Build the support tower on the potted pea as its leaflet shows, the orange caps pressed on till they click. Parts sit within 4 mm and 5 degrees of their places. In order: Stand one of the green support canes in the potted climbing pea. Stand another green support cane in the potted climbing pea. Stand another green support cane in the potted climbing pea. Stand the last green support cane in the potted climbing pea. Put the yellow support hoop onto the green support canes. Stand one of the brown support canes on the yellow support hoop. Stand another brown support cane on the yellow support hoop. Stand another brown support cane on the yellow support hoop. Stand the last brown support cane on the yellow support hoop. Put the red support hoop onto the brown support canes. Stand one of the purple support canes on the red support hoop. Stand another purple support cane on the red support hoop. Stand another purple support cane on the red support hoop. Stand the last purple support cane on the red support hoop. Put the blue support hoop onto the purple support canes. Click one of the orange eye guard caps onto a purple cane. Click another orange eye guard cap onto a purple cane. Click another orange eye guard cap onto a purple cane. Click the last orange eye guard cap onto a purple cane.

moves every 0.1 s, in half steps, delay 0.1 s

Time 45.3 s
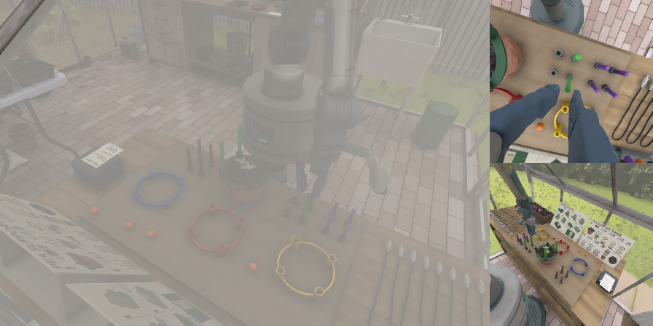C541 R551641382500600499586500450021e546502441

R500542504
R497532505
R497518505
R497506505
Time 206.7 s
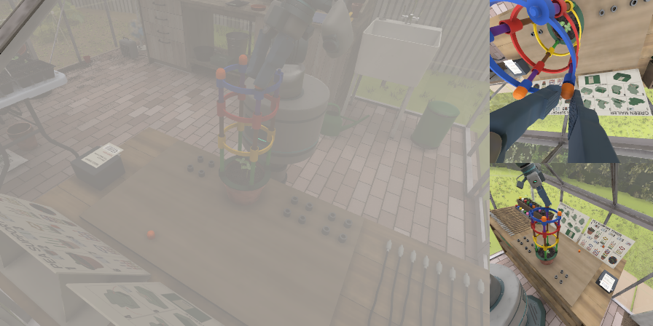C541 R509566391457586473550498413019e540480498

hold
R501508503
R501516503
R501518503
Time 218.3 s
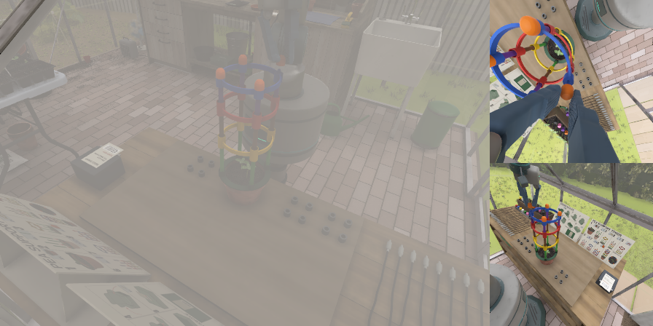C541 R526563414509596475597497526019e544481519

R500518504499500502500
R501514503
R501508503
hold
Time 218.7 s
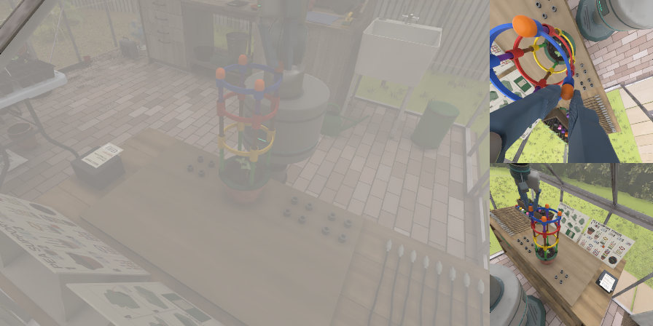C541 R526567415508596475597498526019e544481519

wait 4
R503498502
hold
hold
hold
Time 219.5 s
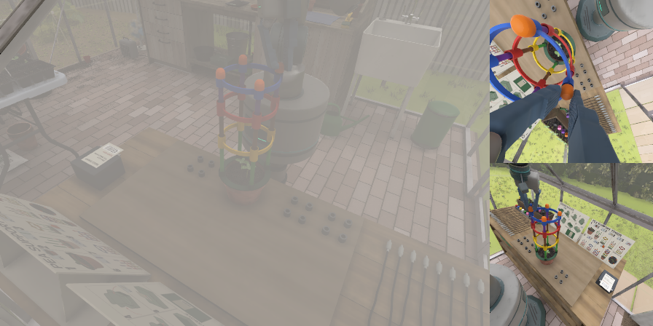C541 R526568415508596475597498526019e544481519

R501510503
R501520503
R501520503
R502524504
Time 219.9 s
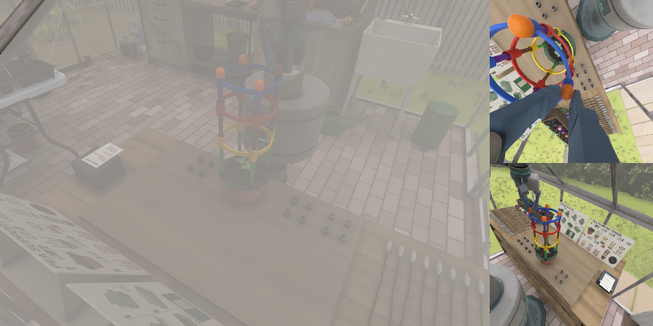C541 R526569415508596474597499526019e544481519

R502524501
R502520501
R502506501
R502490501
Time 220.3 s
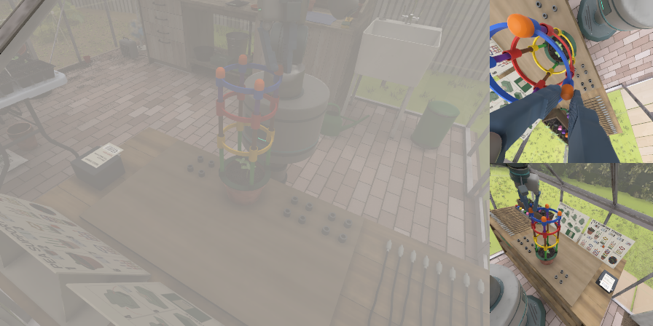C541 R526569415507596474597499526019e544481519

R503486499
hold
R501494503
hold
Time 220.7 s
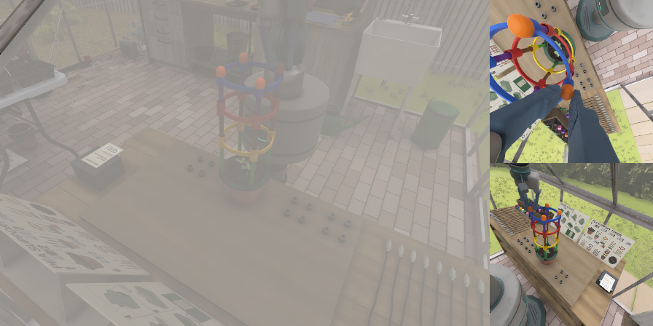C541 R526568415509596475597498526019e544481519

hold
hold
R501502503
R501508503
R501508503
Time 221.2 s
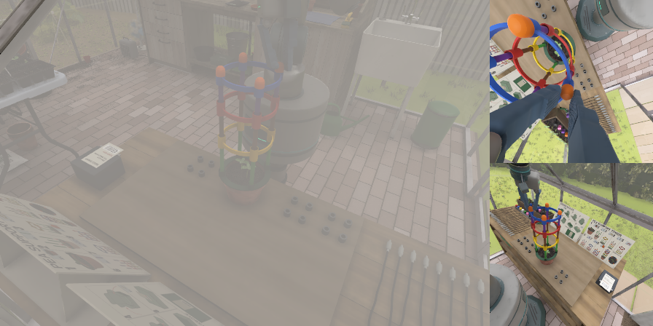C541 R526568415509596475597498526019e544481519

R501502503500500500514
R502500504
hold
hold
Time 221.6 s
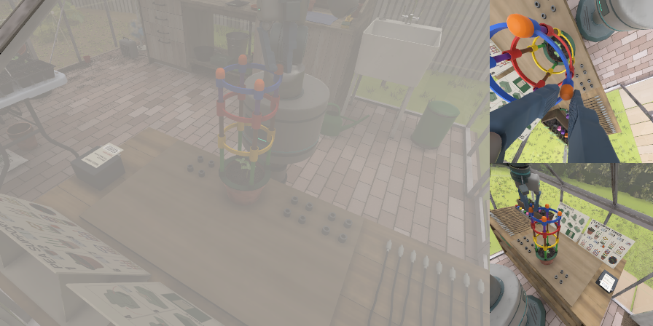C541 R526569415509596475597498526031e544481519

R502494501
R503476502
R508458503
R519454507
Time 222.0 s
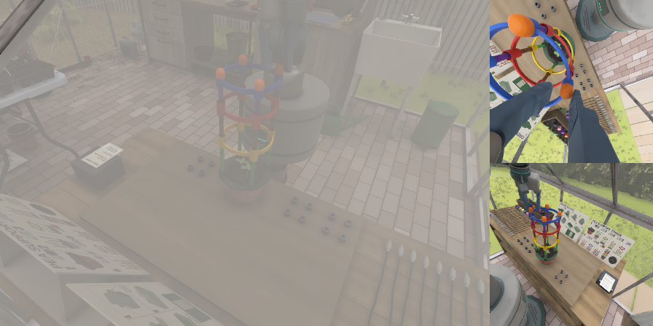C541 R526567415509596475597498526033e544481519

R533458507499500502506
R559472507
R585486505500500500516
R597492498
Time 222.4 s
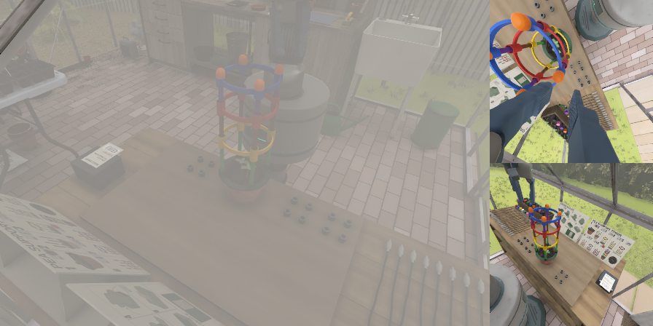C541 R534559416508596475597499525036e544481524

R601494491
R596492491
R589492495
R567492500
